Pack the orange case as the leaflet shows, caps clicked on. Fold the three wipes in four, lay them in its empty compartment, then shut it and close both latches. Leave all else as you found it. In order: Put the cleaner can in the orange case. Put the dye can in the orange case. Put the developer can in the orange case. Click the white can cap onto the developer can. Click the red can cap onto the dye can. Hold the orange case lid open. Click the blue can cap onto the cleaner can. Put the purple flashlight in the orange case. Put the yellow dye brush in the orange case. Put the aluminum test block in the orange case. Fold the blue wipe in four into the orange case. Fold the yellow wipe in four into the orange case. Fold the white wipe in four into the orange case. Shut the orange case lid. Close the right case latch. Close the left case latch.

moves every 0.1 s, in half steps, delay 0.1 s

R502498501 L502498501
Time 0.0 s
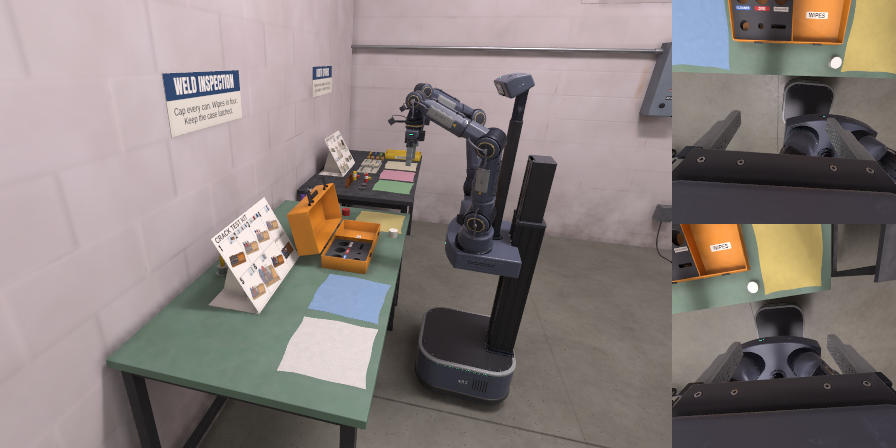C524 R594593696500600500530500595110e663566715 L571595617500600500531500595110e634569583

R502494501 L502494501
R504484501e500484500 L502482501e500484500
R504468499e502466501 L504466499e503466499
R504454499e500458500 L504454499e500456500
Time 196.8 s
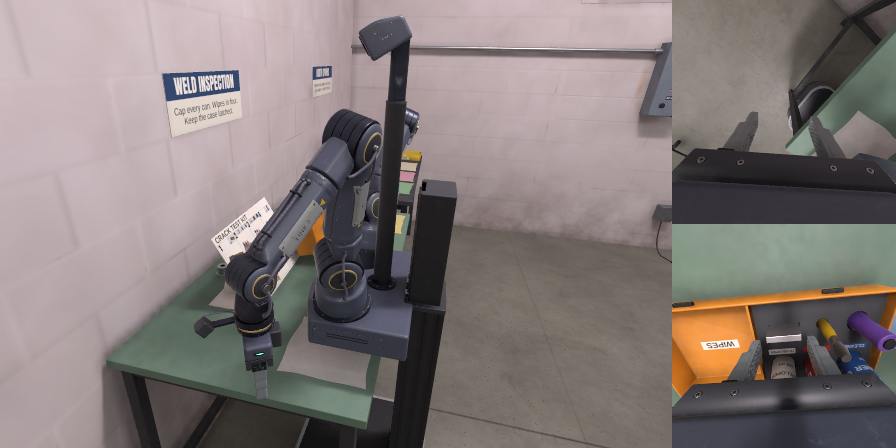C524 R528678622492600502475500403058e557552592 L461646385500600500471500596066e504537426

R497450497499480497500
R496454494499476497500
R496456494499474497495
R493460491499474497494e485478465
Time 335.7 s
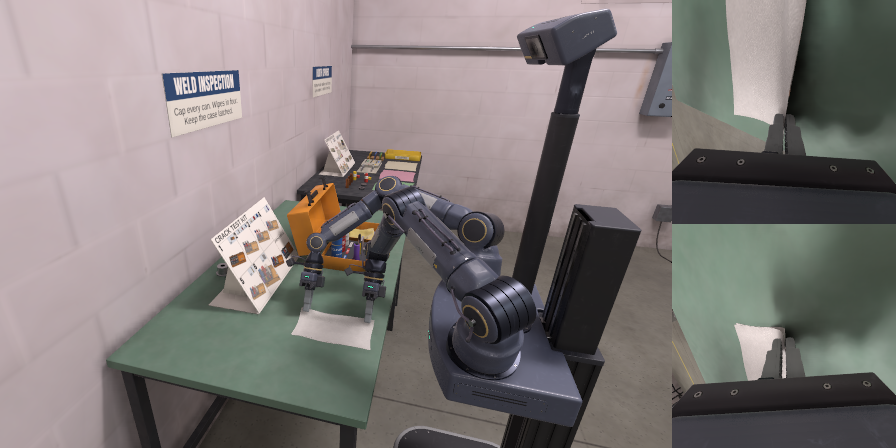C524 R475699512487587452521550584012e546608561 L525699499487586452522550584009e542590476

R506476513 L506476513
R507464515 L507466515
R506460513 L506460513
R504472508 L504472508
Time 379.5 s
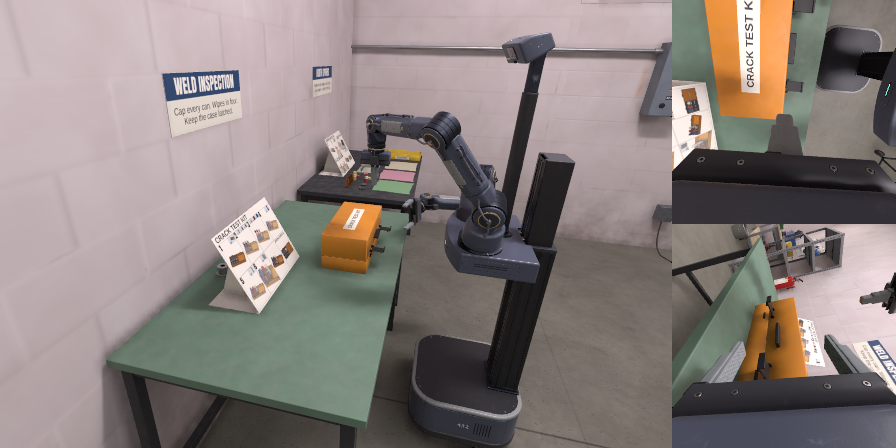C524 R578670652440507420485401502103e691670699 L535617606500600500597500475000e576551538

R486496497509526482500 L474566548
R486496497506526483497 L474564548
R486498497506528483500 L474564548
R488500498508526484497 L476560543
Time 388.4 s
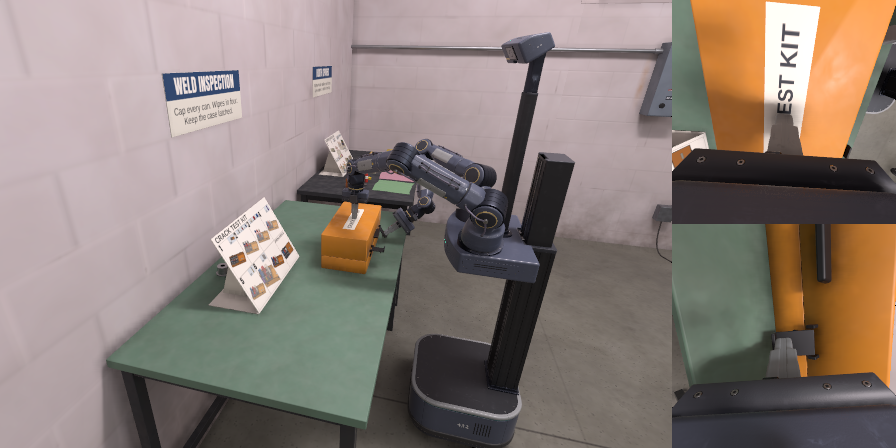C524 R557691652422562495438423516000e609605715 L519664633500600500597501475000e555580568

R500518500
R503518499
R503516499
R503516499
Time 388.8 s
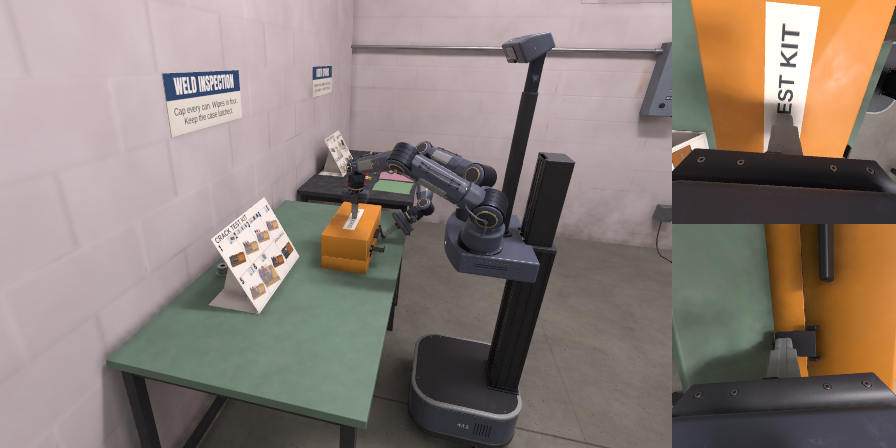C524 R555692652420560496440422515000e610608715 L519664633499600500597501475000e555580568

R504514499
hold
R507512498
hold
R503508499
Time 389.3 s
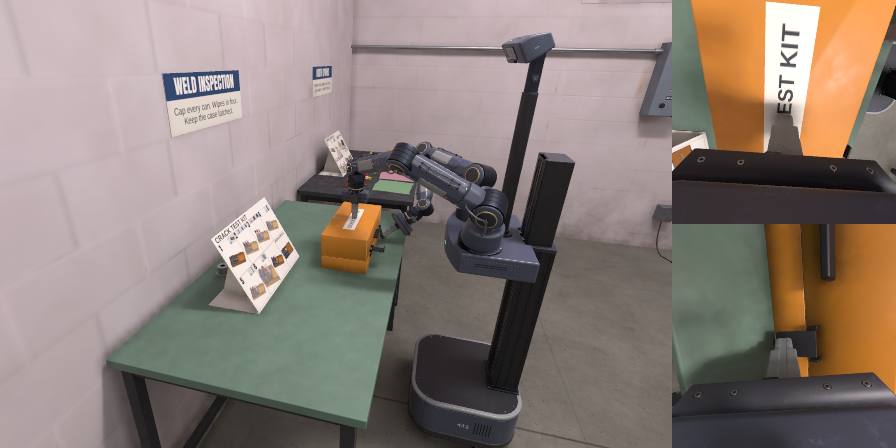C524 R555693652420560496440421515000e610608715 L519664633499600500597501475000e555580568

R500506500
R497506501
R496506501
R496506501
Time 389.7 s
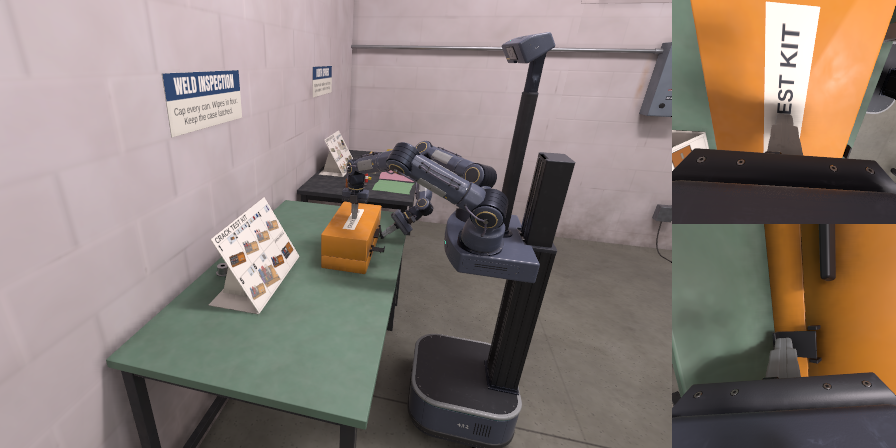C524 R554693653421561495439422515000e609607715 L519664633499600500597501475000e555580568

R496506501
R496508501
R497508501
R496506501
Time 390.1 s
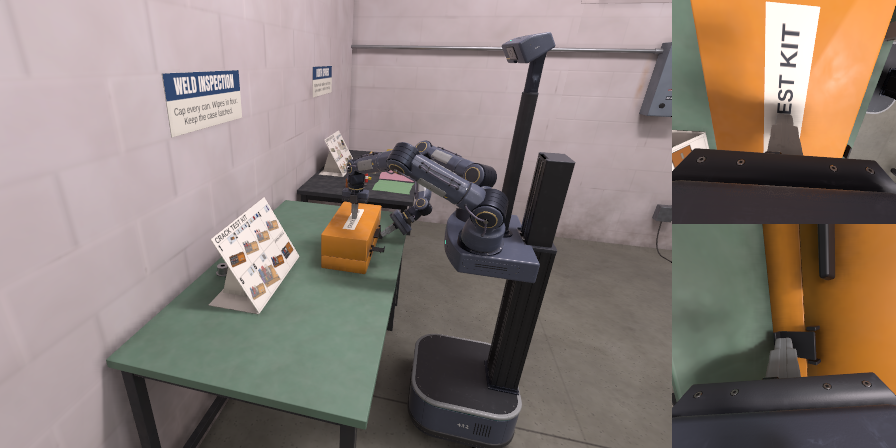C524 R554693653421561495439423515000e609607714 L519664633499600500597501475000e555580568

R495506502499502497500
hold
hold
R493504502
R490504503
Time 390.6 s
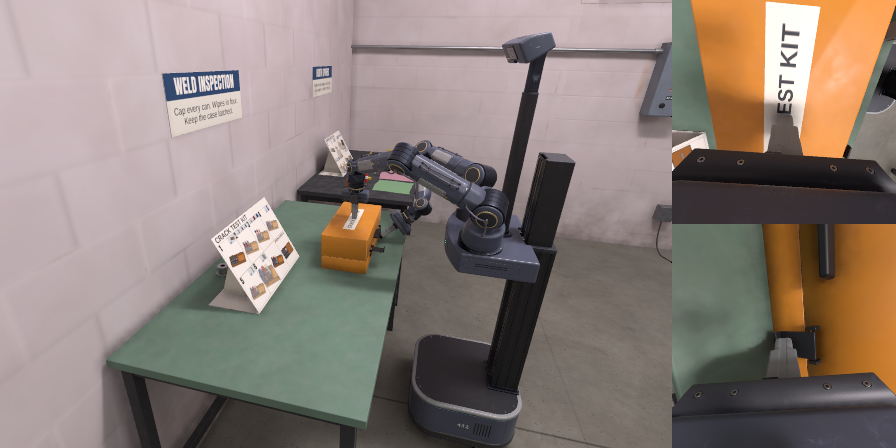C524 R554693653422562495438423516000e609607714 L519664633499600500597501475000e555580568

hold
R490504503
R490504503500500500500
hold
hold
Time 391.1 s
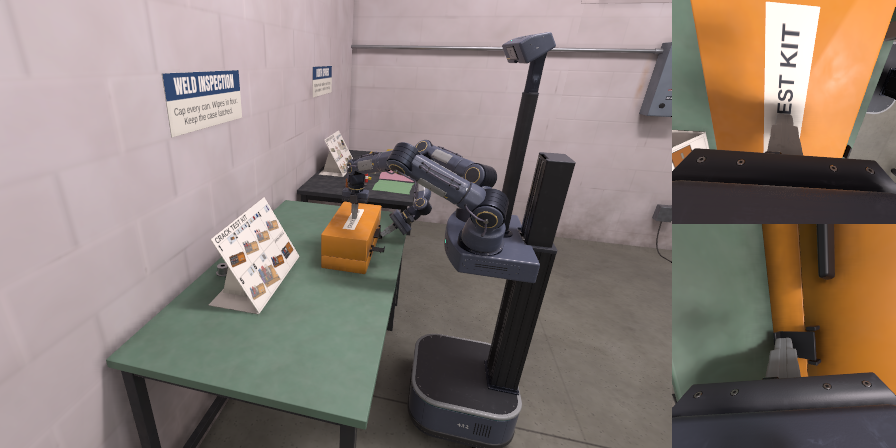C524 R553693653422562495438423516000e609606714 L519664633499600500597501475000e555580568

R488504504
R486504504
hold
R486504504
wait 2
R483504505
R481504506
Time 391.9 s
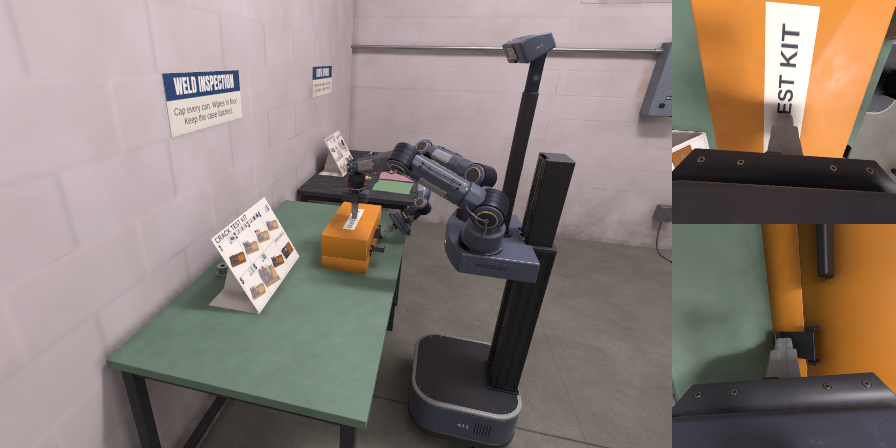C524 R553693653422563495438424516000e609606714 L519664633499600500597501475000e555580568

hold
hold
hold
R493500502 L505516498
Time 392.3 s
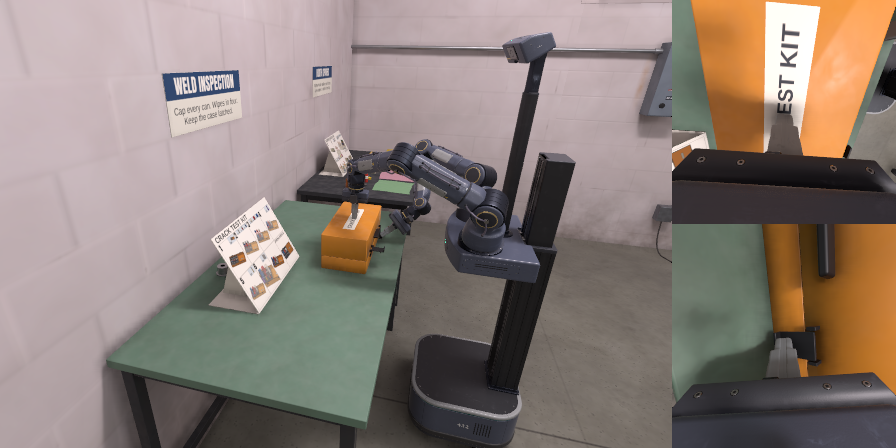C524 R553693653423563495437424516000e609605714 L519664633499600500597501475000e555580568

R503498499e503510503
R508496496e505512504 L505518498
R513494494
R517496493
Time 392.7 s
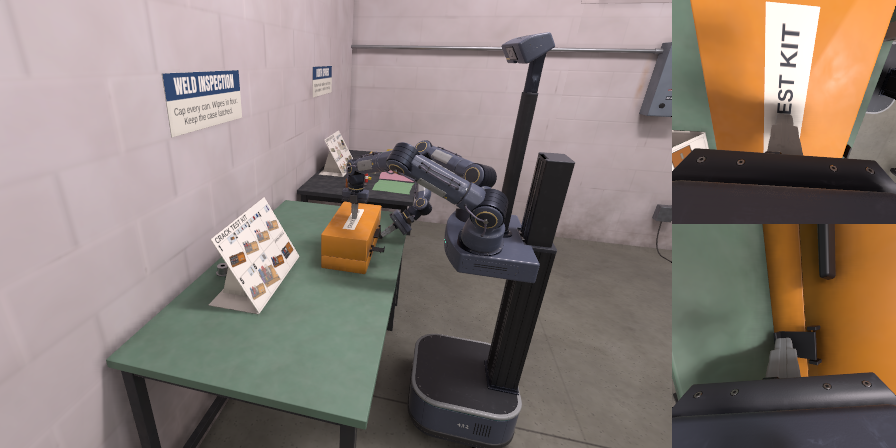C524 R554693653422562495438423516000e609607715 L519664633500600500597500475000e555580568

R515502495
R509510499
R504516501
R497510503
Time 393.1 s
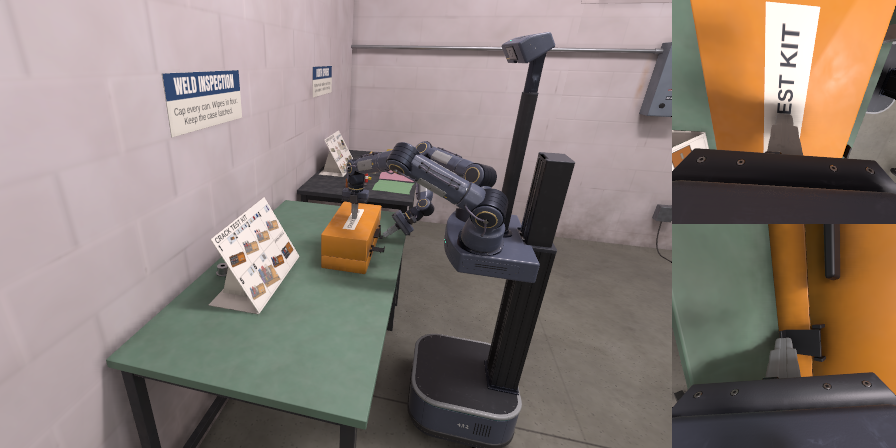C524 R556694653422562495438423516000e609608715 L519664633500600500597500475000e555580568

R496504499
hold
hold
R500500500
hold
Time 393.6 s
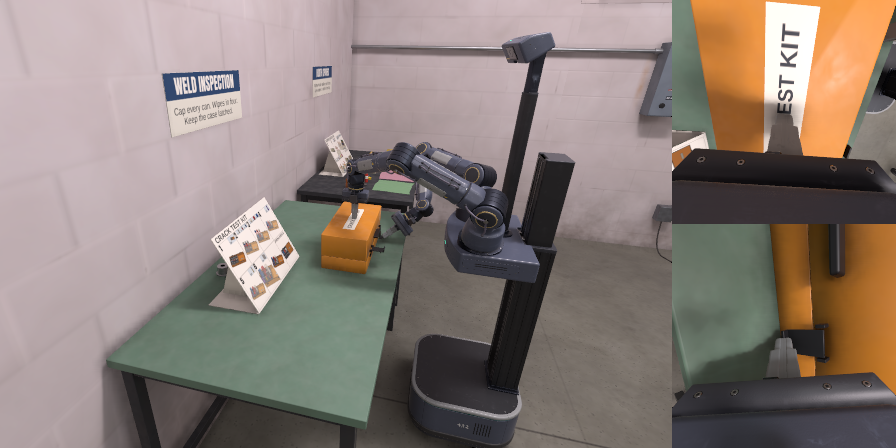C524 R555695653422562495438423516000e609609715 L519664633499600500597501475000e555580568

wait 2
R496502499
R494506500
hold
R494506500
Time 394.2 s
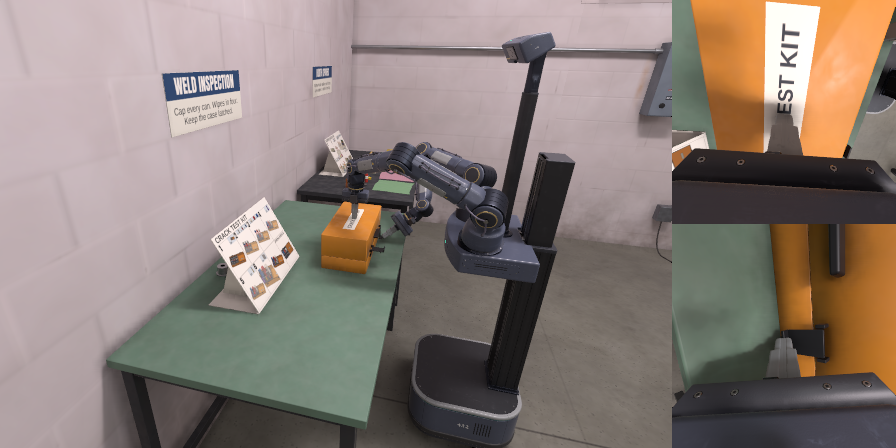C524 R555695653422562495438423516000e609609715 L519664633499600500597501475000e555580568

hold
hold
R492508499
R488510498
hold
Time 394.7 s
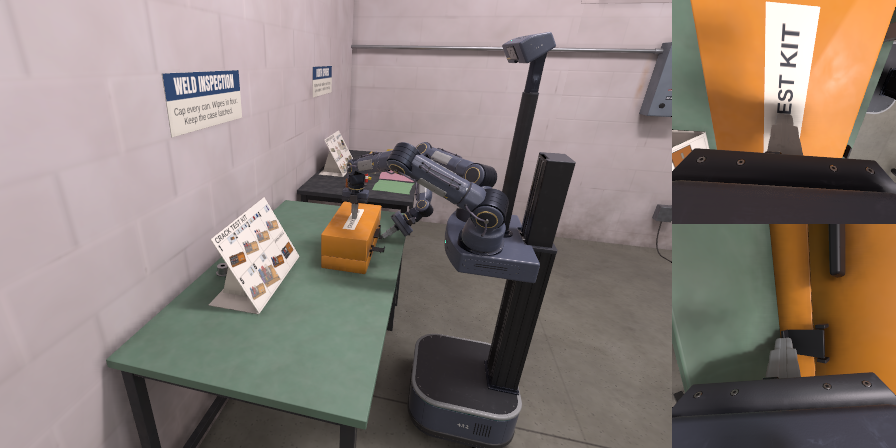C524 R555695653422562496438423516000e609609715 L519664633499600500597501475000e555580568

hold
hold
R486512497
R484514498
hold
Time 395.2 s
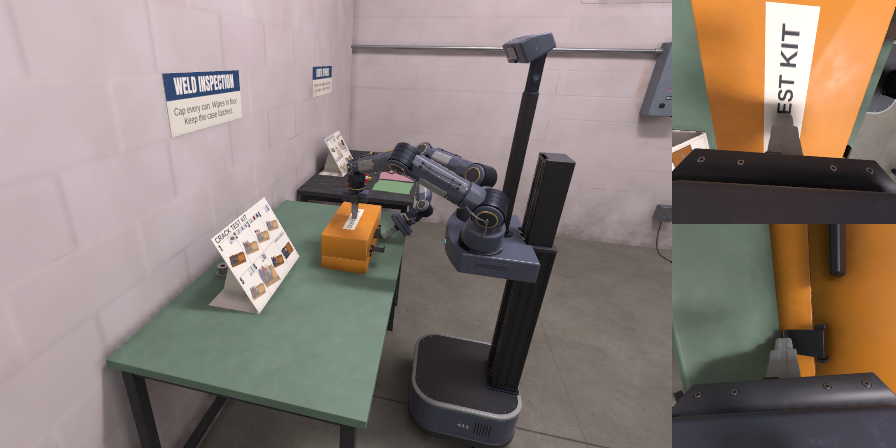C524 R555695653422562496438423516000e608609715 L519664633499600500597501475000e555580568

hold
hold
R486512497
R484514497
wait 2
R492506497
R503498497e509500505
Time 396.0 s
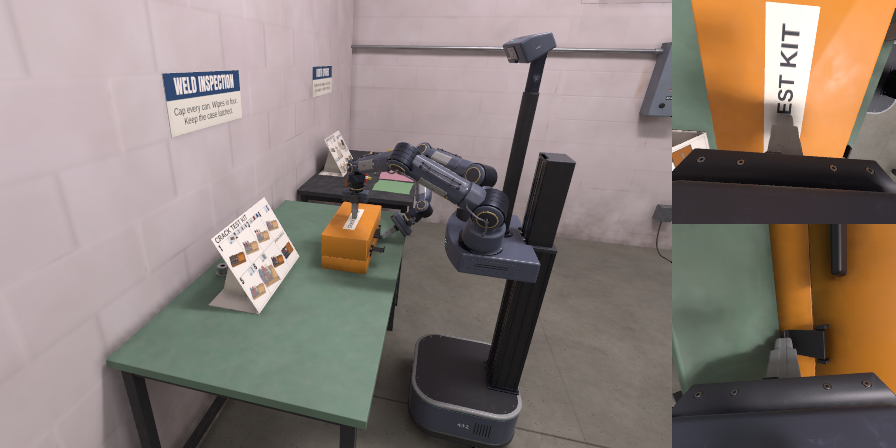C524 R555695653421562496439423516000e608609714 L519664633499600500597501475000e555580568

R511492498
R520486498
R525480500
R528478499
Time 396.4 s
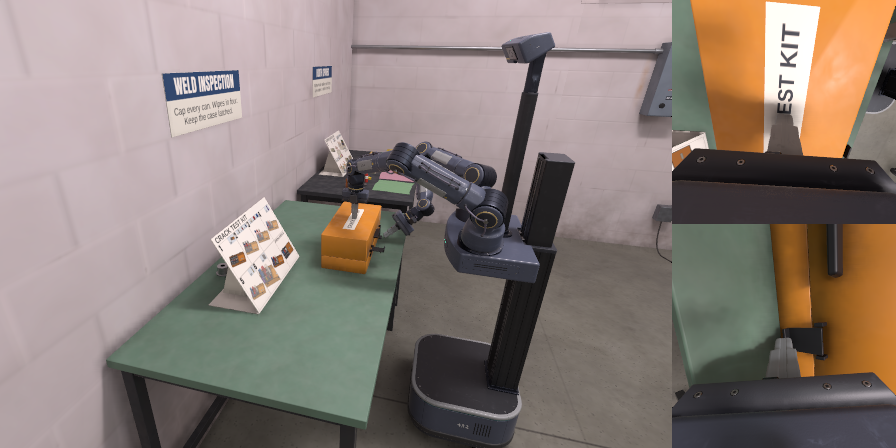C524 R557694653422562495438423516000e610608715 L519664633500600500597500475000e555580568

R517484500
hold
hold
hold
R506484466
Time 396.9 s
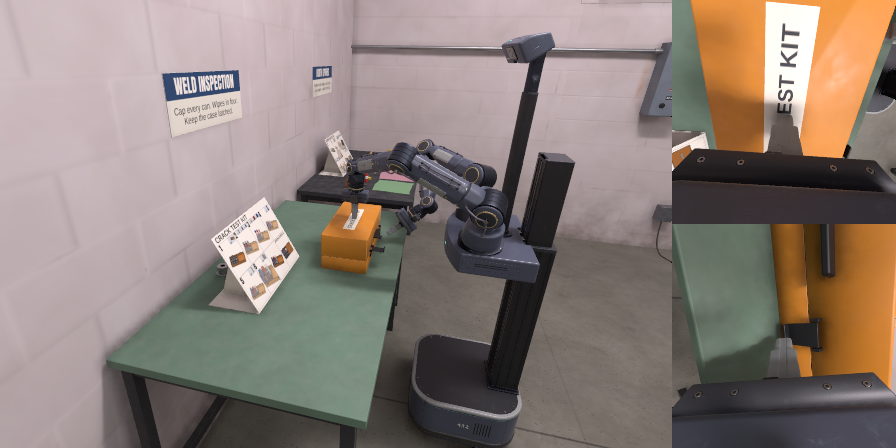C524 R560691653422562495438423516000e612606716 L519664633500600500597500475000e555580568

R510466436e450510467
R510460425e440510460
R508462424e435510451
R506468424e431514444
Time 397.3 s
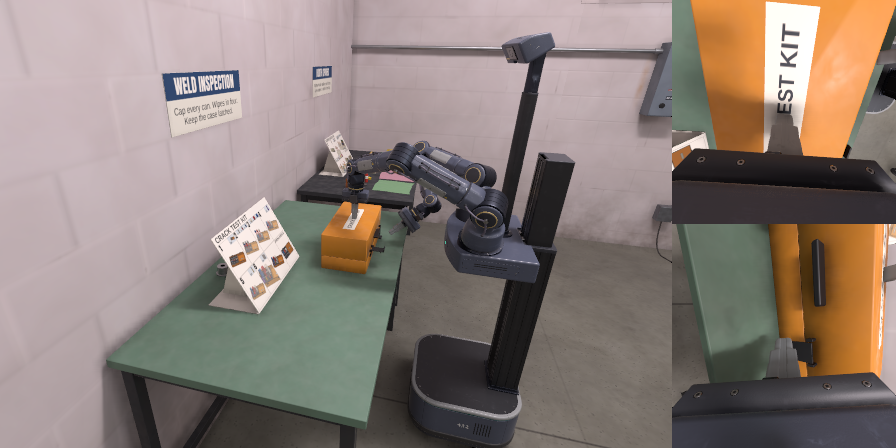C524 R562685642422562495438423516000e603607711 L519664633500600500597501475000e555580568

R501470424e433514438
R494476426e437514433
R490482426e442518431
R486488427e448518431
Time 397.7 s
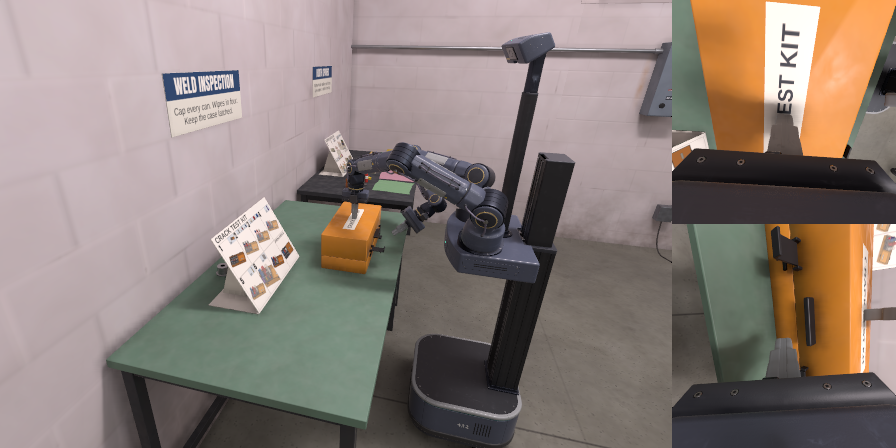C524 R562679626422562495438423516000e589610697 L519664633499600500597501475000e555580568

R482492430e456516433
R481494434e463510438
R482496438e469510442
R484498450e478510454
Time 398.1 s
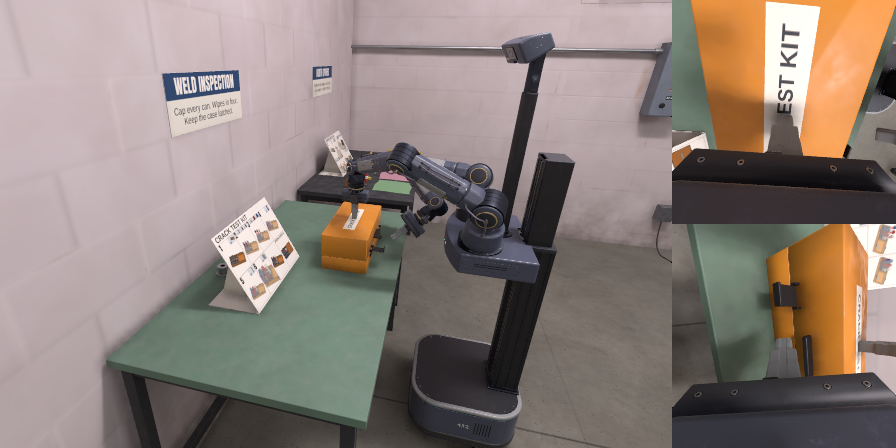C524 R558677611422562495438423516000e579613682 L519664633500600500597501475000e555580568

R485502459e483506464
R484504467e488506474
R486504474e492510480
R488506479
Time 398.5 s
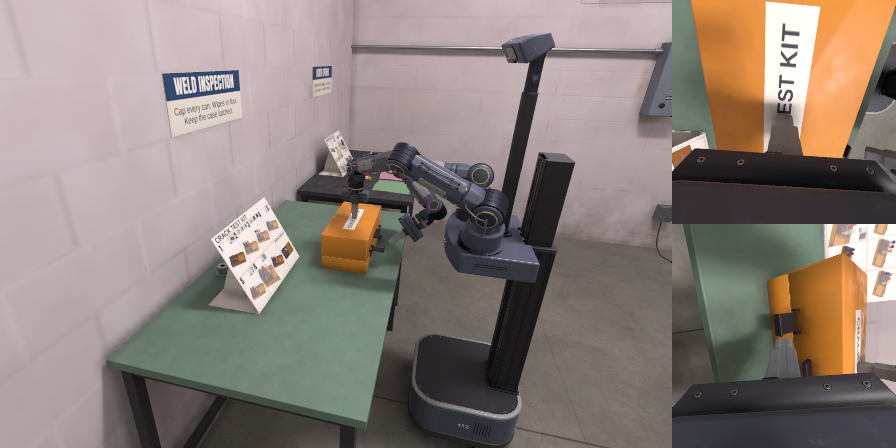C524 R554677601422562495438423516000e575615673 L519664633499600500597501475000e555580568

R488506481
R494502487
R499500496
hold
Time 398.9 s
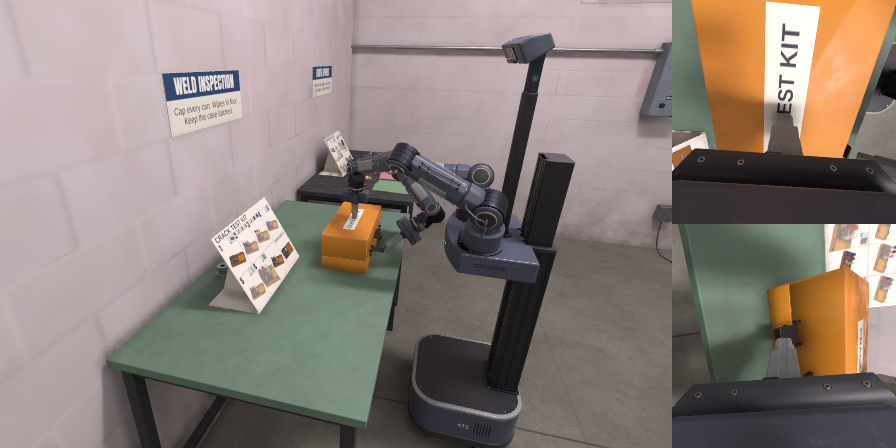C524 R552679597422562495438423516000e574616669 L519664633500600500597501475000e555580568

hold
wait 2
R501500503
hold
hold
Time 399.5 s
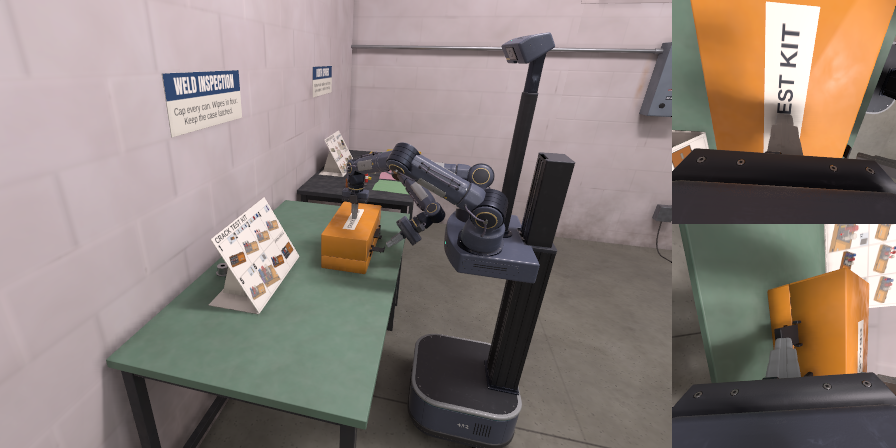C524 R552679597422562495438423516000e574616669 L519664633499600500597501475000e555580568

hold
R492506499
R485514499
R490518499
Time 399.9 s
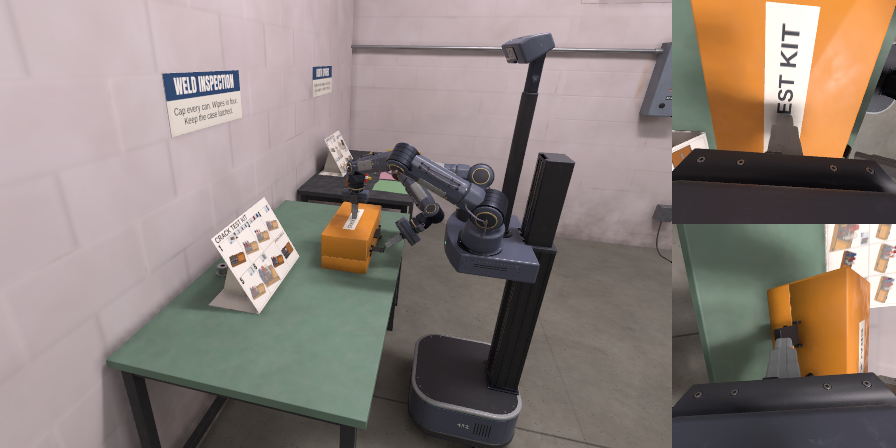C524 R551680597422562495438423516000e574616669 L519664633499600500597501475000e555580568

R498520499
R500522500e500518500
R500524500e500520500
R497524501e501518498
